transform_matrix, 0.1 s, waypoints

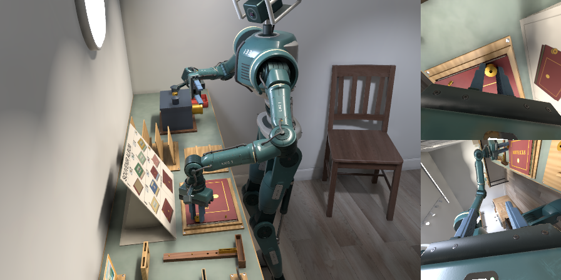R 317 -44 281, -19 97 -16, 1 -16 -99, 60. L 381 500 34, 0 0 -100, 83 -56 0, 24. Base. Camera 402 1633 909, -6 -89 -45, -99 9 -5
right matrix: 0.981 0.013 -0.192 0.317 0.191 -0.164 0.968 -0.044 -0.019 -0.986 -0.164 0.281; gripper: 0.060
left matrix: 0.562 0.827 0.002 0.381 0.827 -0.562 -0.004 0.500 -0.002 0.004 -1.000 0.034; gripper: 0.024
base: 0.000 0.000 0.000

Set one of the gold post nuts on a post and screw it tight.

right matrix: 0.984 0.010 -0.180 0.317 0.180 -0.163 0.970 -0.044 -0.019 -0.987 -0.162 0.281
left matrix: 0.963 0.270 0.003 0.380 0.270 -0.963 -0.008 0.500 0.001 0.009 -1.000 0.034; gripper: 0.000
